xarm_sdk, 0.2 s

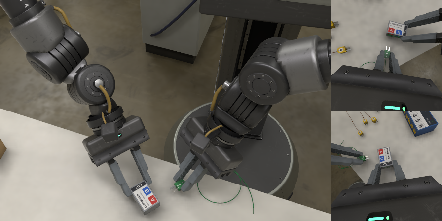R 511 -242 32, 52 48 -71, 68 -73 0, 34. L 488 -153 33, 39 -42 -82, -73 -69 0, 15. Camera 811 -133 695, -59 -10 -80, -18 98 0
right.set_servo_cartesian([511.3, -242.0, 32.2, -180.0, -45.0, 42.9])
right.set_gripper_position(265)
left.set_servo_cartesian([488.4, -152.7, 32.5, 179.8, -35.0, -46.6])
left.set_gripper_position(113)

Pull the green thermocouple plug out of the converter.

right.set_servo_cartesian([510.4, -242.4, 19.0, -180.0, -45.1, 42.9])
right.set_gripper_position(163)
left.set_servo_cartesian([488.3, -151.9, 18.3, 179.8, -35.1, -46.5])
left.set_gripper_position(0)
